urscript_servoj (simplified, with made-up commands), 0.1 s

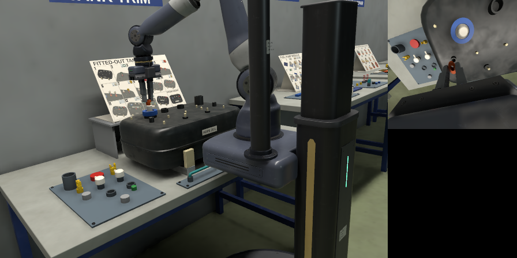R joints -26 23 92 0 64 25, 426 178 275, 0 1 -100, 0 -100 -1, 17. Torso joints 495. Base. Camera -521 791 447, 73 -64 -26, -67 -74 -7
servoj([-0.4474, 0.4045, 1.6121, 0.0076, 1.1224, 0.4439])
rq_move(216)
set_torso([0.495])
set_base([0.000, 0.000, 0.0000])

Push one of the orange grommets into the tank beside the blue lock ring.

servoj([-0.3292, 0.4155, 1.5610, 0.0002, 1.1625, 0.3293])
rq_move(255)
set_base([0.000, 0.000, 0.0001])
